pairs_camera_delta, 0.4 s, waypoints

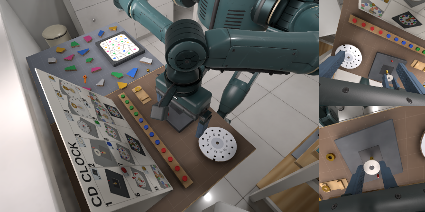R 74 -35 622, 6 58 81, 57 65 -51, 33. L 53 29 442, 6 58 81, -70 -55 45, 110. Base. Camera 1332, -6 -58 -81

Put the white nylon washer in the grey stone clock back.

R: position x=+1 y=+15 z=+21 rotation rx=+0.2 ry=-0.1 rz=+0.0 grip=-5 | L: position x=+0 y=+0 z=+0 | base forward=+0 left=+0 turn_left=+0.0
